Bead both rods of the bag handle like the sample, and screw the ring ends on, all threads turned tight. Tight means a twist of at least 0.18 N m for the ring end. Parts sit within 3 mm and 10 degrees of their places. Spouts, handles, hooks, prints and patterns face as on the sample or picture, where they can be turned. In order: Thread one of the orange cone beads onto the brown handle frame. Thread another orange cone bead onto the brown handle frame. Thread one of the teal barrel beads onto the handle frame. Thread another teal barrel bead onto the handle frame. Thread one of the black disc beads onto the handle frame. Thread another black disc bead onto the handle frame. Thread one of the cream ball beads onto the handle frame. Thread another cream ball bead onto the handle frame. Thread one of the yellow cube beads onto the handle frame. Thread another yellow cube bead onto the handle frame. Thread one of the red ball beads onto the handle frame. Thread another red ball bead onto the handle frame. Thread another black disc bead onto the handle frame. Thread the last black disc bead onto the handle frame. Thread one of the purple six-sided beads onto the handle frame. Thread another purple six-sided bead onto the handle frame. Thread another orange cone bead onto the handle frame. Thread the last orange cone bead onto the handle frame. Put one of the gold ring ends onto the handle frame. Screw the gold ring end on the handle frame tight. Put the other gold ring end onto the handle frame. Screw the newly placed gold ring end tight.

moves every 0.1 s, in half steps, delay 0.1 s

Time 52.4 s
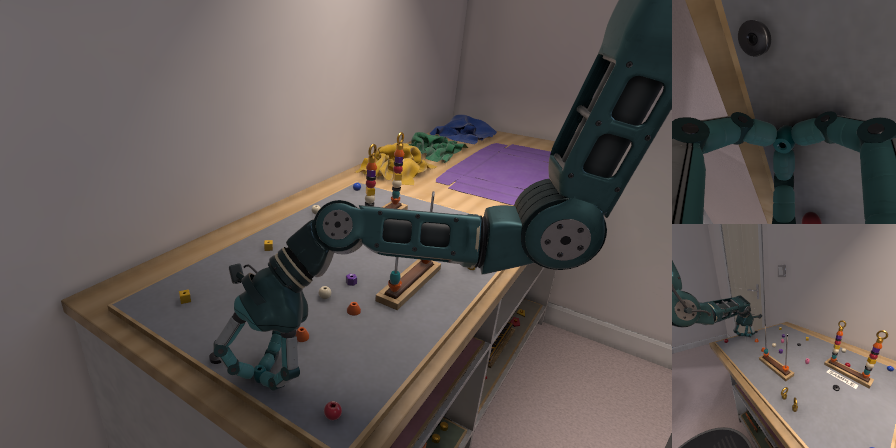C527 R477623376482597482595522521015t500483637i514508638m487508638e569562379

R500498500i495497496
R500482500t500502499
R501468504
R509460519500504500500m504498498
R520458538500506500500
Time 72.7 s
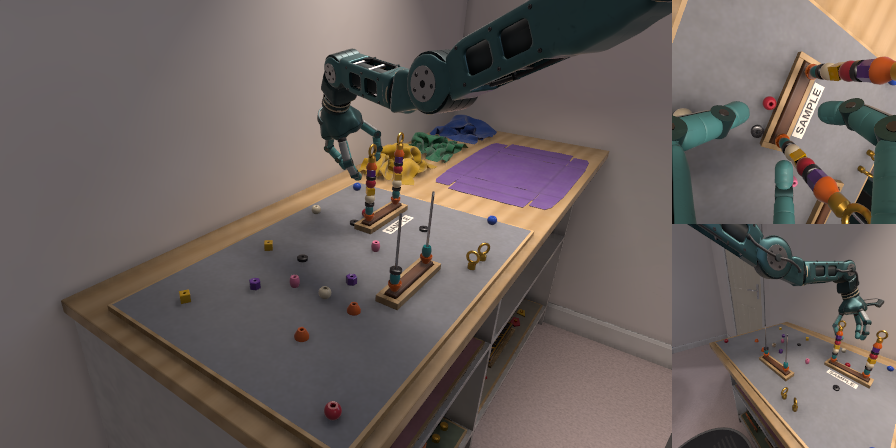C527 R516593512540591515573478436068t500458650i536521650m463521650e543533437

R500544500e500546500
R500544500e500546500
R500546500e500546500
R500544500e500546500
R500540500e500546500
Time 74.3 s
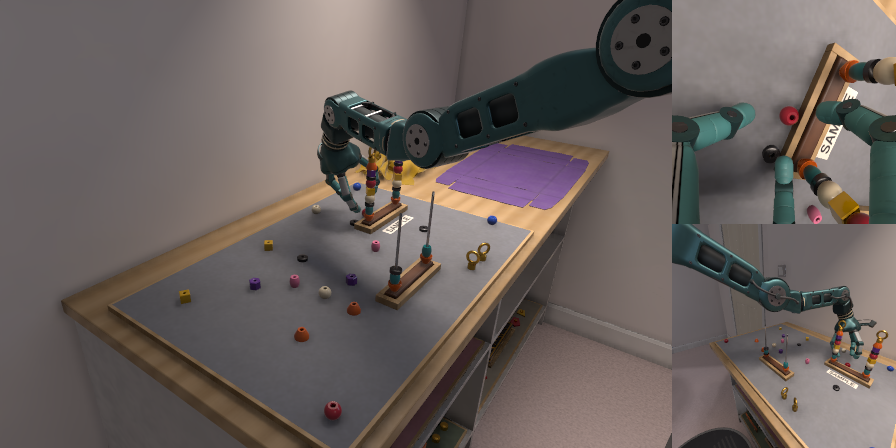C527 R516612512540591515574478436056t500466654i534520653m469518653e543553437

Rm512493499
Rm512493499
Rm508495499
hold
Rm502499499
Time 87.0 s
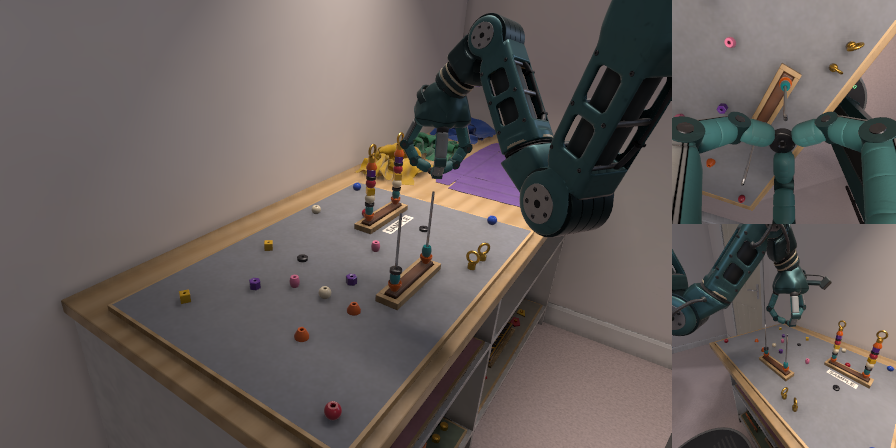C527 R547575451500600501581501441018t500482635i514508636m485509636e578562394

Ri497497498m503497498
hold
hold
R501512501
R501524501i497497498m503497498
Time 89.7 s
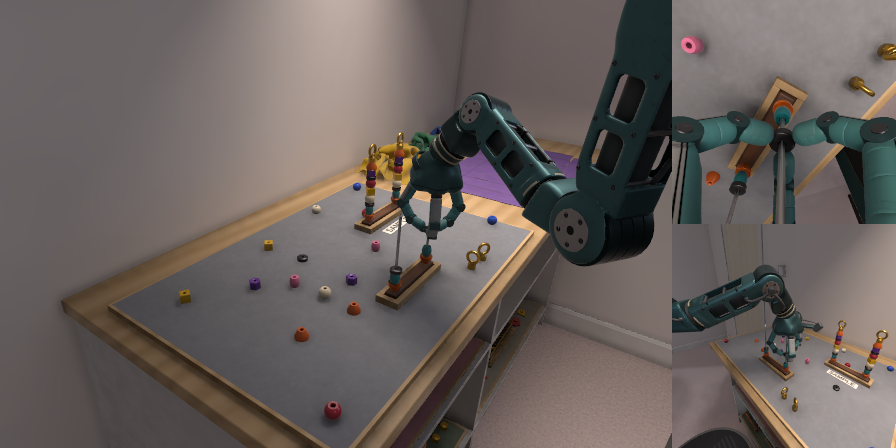C527 R547601451500600500581500441020t500481636i515509636m484509636e583563382

R499400501504504502500t500495500i506503500m495503500
R485398508504506502500t500495500i506503500m495503500
R468412518504506502500i505503500
R441434533504504502500
R421452546504504502500
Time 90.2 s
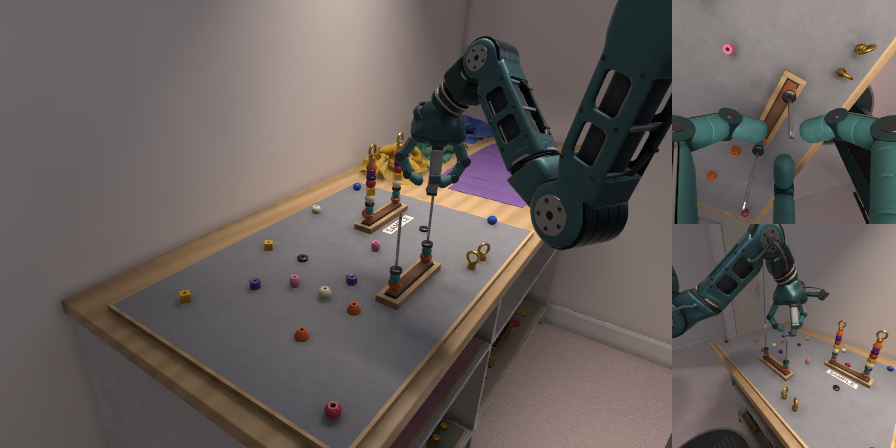C527 R544579453499600504578504438032t500475636i521512636m479512636e579562391

R407470555504504502500
R401484561504506502500
R403492565507506502500
R408494571507506502500
R414494581507504502500
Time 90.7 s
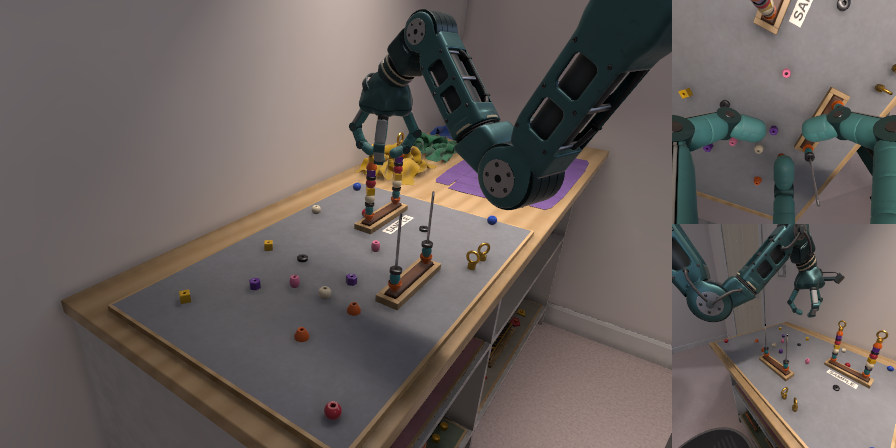C527 R519572469498600509575507434034t500475636i522513637m478513636e562553410

R422494590507504505500
R433494597507506505500
R443496601508506503500
R451496608508504503500
R457498611508504503500
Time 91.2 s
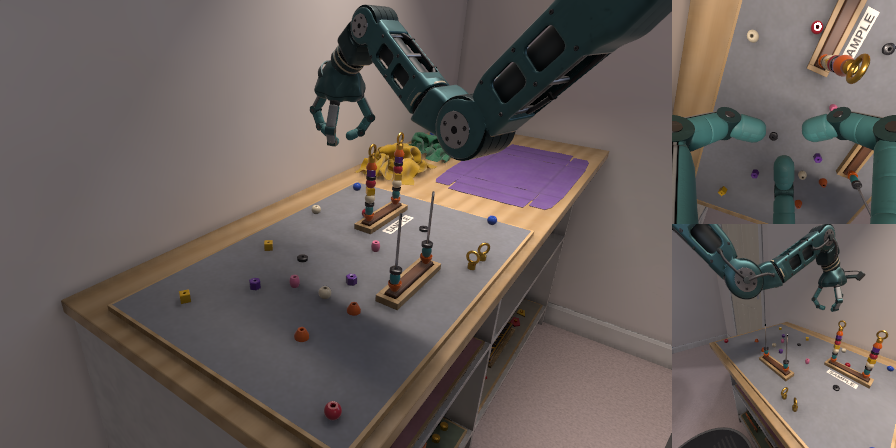C527 R500570493497599513572511432034t500475636i522513637m478513636e549539426

R463500603505506503500
R467504593505506503500
R477510568505504503500
R489518539
R498520515504500502500
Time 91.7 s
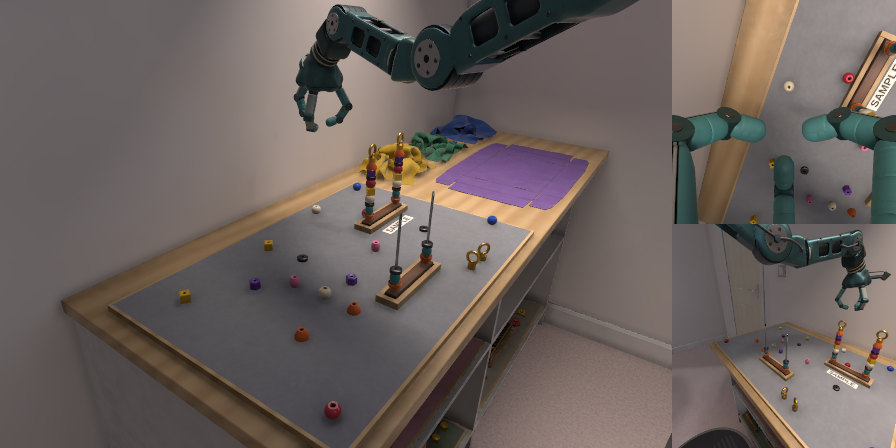C527 R491571515496599517569515429034t500475636i522513637m478513636e543519438

hold
hold
hold
hold
R500508500e500508500
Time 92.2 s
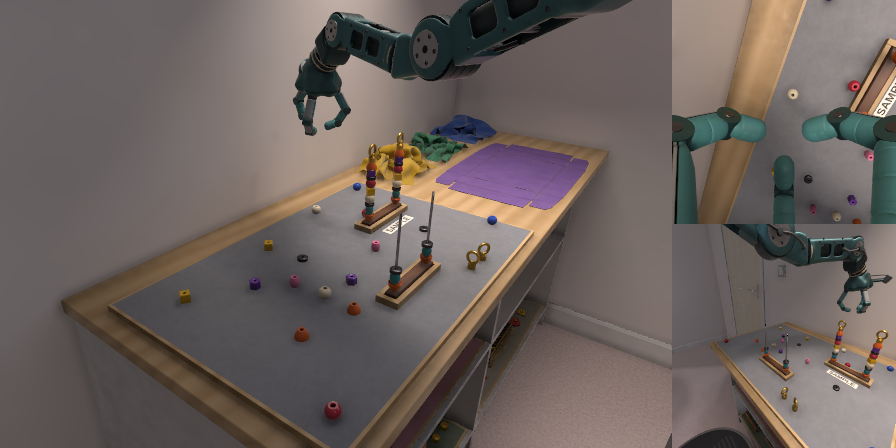C527 R491573516495598518569516430034t500475636i522513637m478513636e543520438

R500520500e500520500
R500534500e500534500
R500544500e500542500
R500554500e500544500
R500554500e500544500
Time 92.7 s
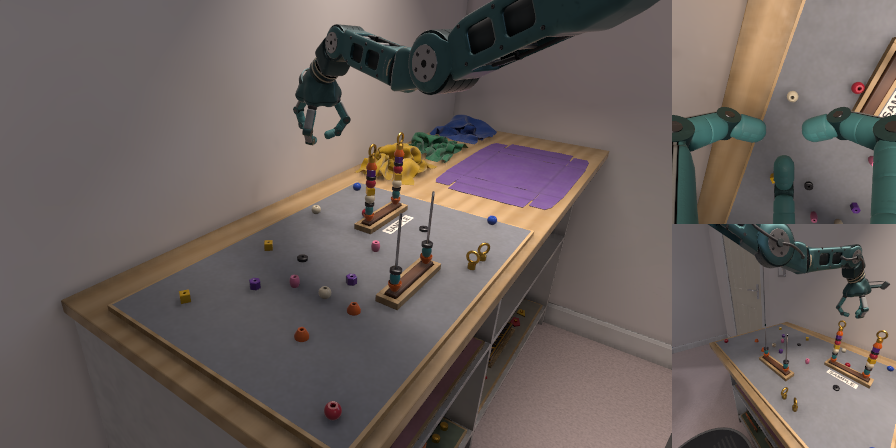C527 R491581516495598518569517430034t500475636i522513637m478513636e543528438

R500546500e500544500
R500540500e500544500
R500542500e500542500
R500540500e500542500
R500540500e500542500
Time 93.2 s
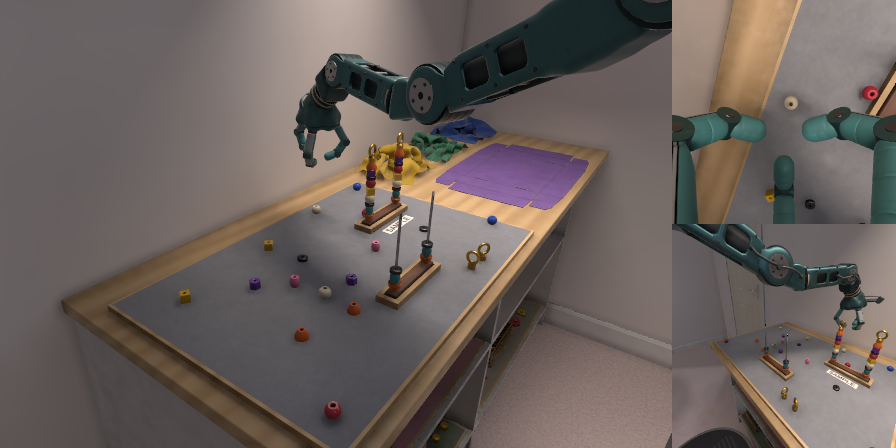C527 R491593516495598518569516430034t500475636i522513637m478513636e543539438

R500540500e500542500
R500542500e500542500
R500540500e500542500
R500540500e500542500
R500542500e500542500
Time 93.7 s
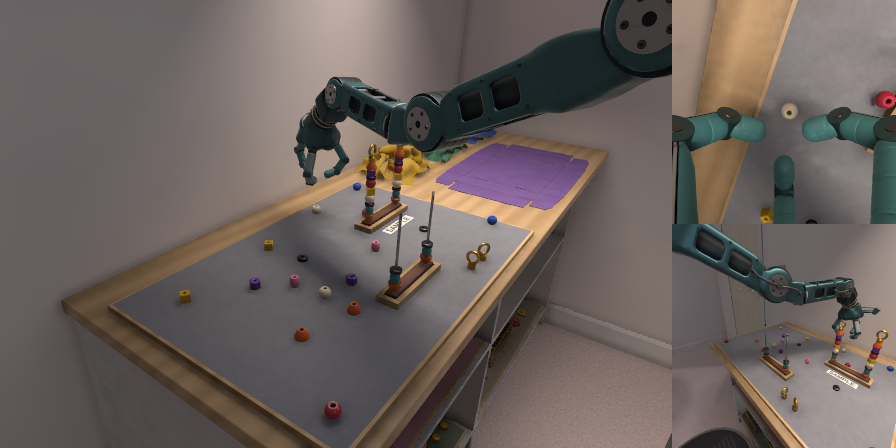C527 R491604516495598518569516430034t500475636i522513637m478513636e543550438

R500542500e500542500
R500538500e500542500
R500530500e500542500
R500520500e500532500
hold
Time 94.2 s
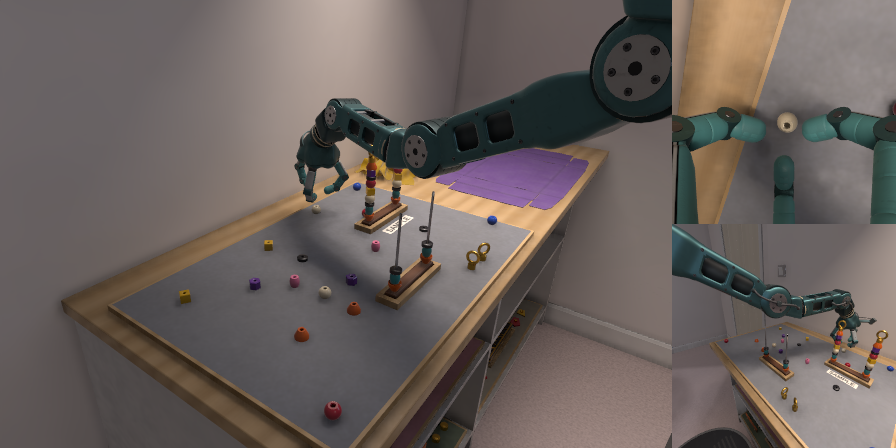C527 R491613516495598518569517430034t500475636i522513637m478513636e543561438

hold
hold
hold
R499518499
R499536499500502500500
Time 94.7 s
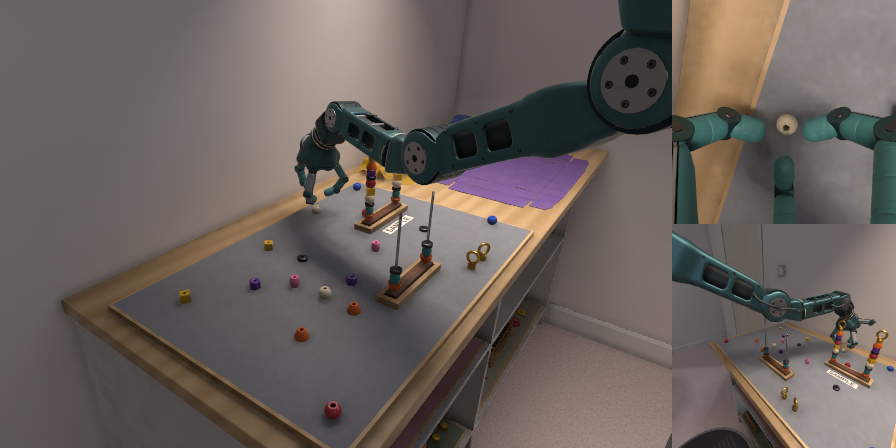C527 R491614516495598518569517430034t500475636i522513637m478513636e543561439

R499544499
R500540500
R500530500
R501520499
R500510500
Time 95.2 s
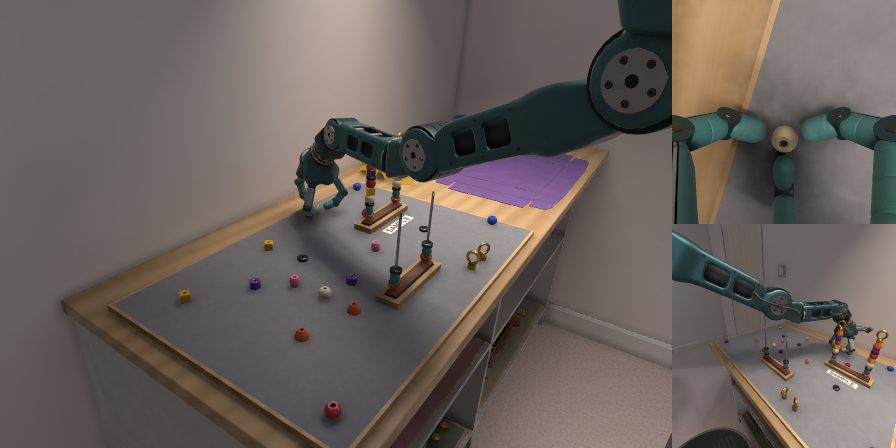C527 R491623516495598518568516429034t500475636i522513637m478513636e542559439

hold
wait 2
Rm499501501
Rt500506501i496497500m504498501
hold
Rt500505500m504498500
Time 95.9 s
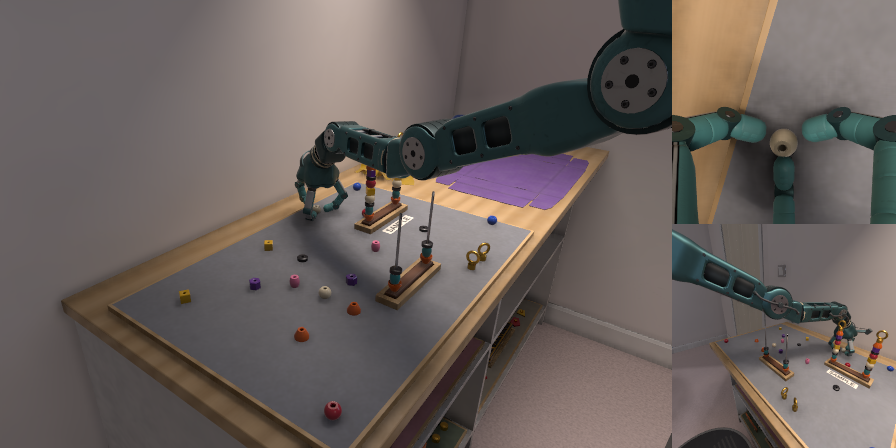C527 R491624516495598518568517429033t500476636i522512637m478512636e542559439

Rt500504500i496497500m505497500
Ri496497500m505497500
Rt500503500i496497500
Rt500499499i499499499m501500499
Rt500501498i497498497m503498497
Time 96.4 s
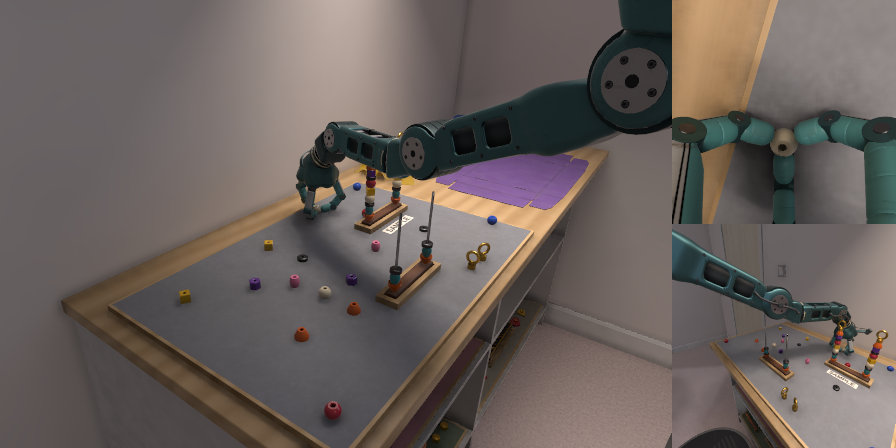C527 R491624516495598518568517429020t500482637i516509637m484509637e542559439

Rt500502497i496498496m504498496
Rt500504498
R500490500i496498498m504498498
R500476500t500503499
R500474500
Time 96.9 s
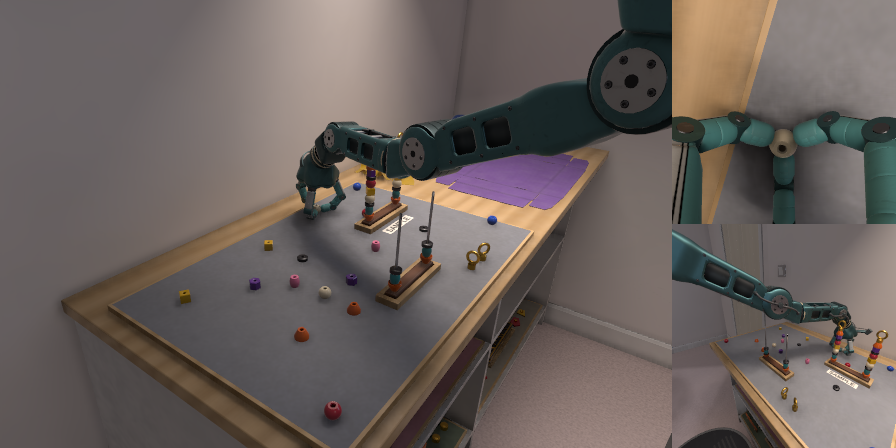C527 R491624516495598518568517429019t500482636i515509635m485509635e542559439

R501486499
hold
R500500500
hold
hold
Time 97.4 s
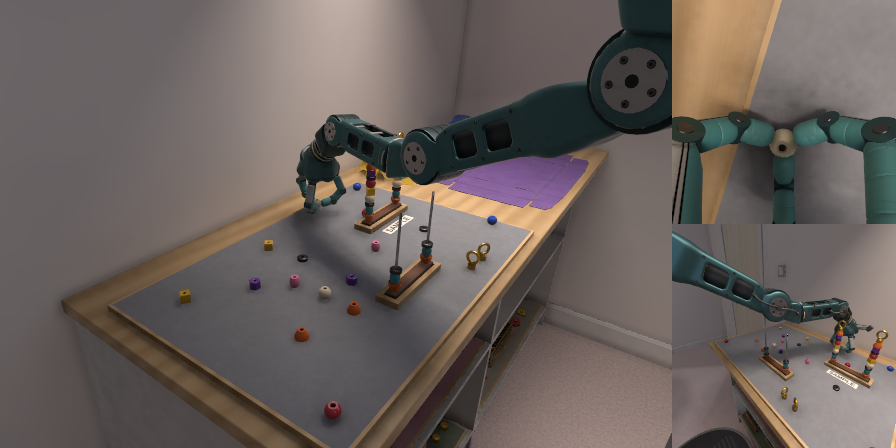C527 R491620516495598518568517429019t500482636i515509636m485509636e543560439

R499498499
R499490499e499492499
R500480500e500480500
R500468500e500468500
R501460499e501462499
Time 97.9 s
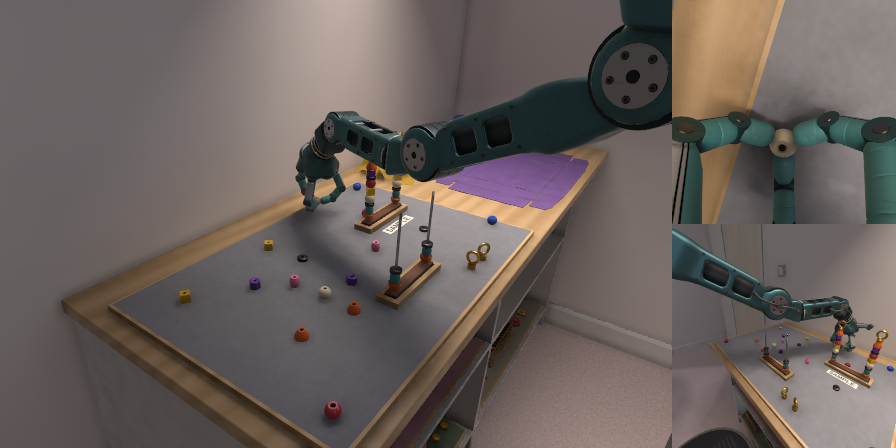C527 R491618516495598518568516429019t500482636i515509636m485509636e543558438

R501450499e501458499
R500446500e500456500
R500450500e500458500
R500456500e500458500
R500458500e500458500
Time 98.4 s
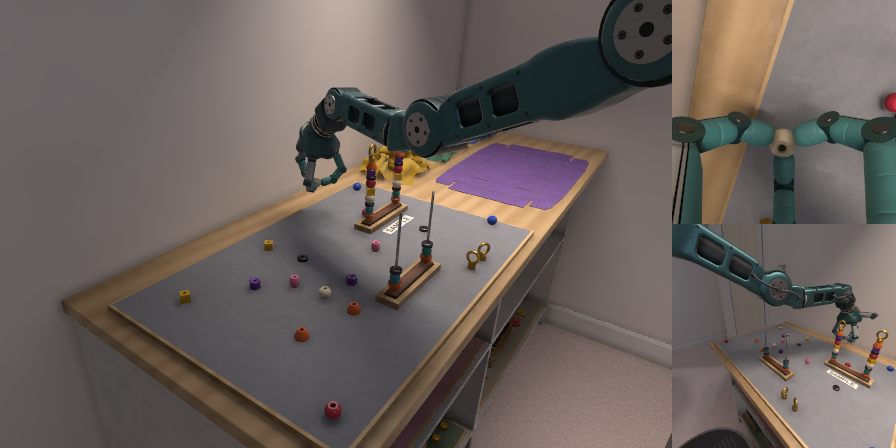C527 R491604516495598518568517429019t500482636i515509636m485509636e543546438

R500460500e500458500
R500458500e500458500
R500460500i497497498m503497498e500458500
R500456500i497497498m503497498e500460500
R500458500i497497498m503497498e500460500
